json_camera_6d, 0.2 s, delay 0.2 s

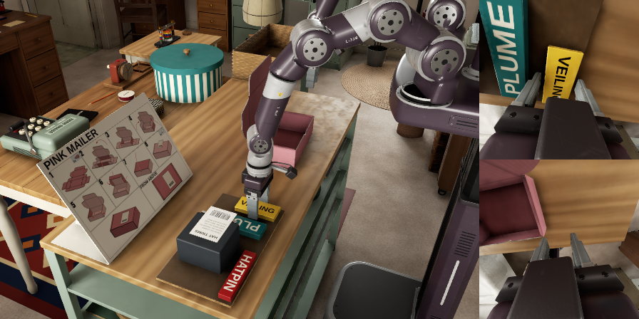R 260 -282 1576, -1 83 57, 36 -53 77, 44. L 54 133 1241, 1 83 56, 42 -51 75, 69. Base. Camera 1689, 0 -83 -56
{"right": {"position": [0.260, -0.282, 1.576], "rotation": [-0.934, -0.206, 0.291, 0.357, -0.526, 0.772], "gripper": 0.044}, "left": {"position": [0.054, 0.133, 1.241], "rotation": [-0.909, -0.225, 0.350, 0.416, -0.511, 0.753], "gripper": 0.069}, "base": [0.000, 0.000, 0.000]}

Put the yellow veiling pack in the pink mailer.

{"right": {"position": [0.261, -0.282, 1.576], "rotation": [-0.934, -0.206, 0.291, 0.357, -0.526, 0.772], "gripper": 0.044}, "left": {"position": [0.054, 0.136, 1.242], "rotation": [-0.910, -0.229, 0.347, 0.416, -0.508, 0.754], "gripper": 0.069}, "base": [0.000, 0.000, 0.000]}
